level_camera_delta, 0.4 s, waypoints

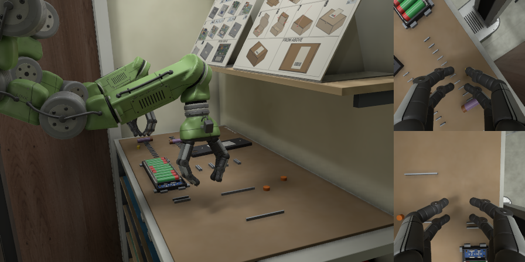R 2 327 812, 7 97 -23, -95 -1 -31, 39, tips 19 -28 146, 18 27 146, -18 27 147, -18 -28 147. L -232 348 1357, 0 97 -26, -95 8 31, 20, tips 18 18 147, 18 -18 147, -18 -18 147, -18 18 147. Base. Camera 1279, -1 25 97, 100 5 0

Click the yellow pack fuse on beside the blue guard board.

R541502442525500508501t500500500i500500500m500500500r500499500 L480513484490468511501i500500500m500500500r500500500 B500500500
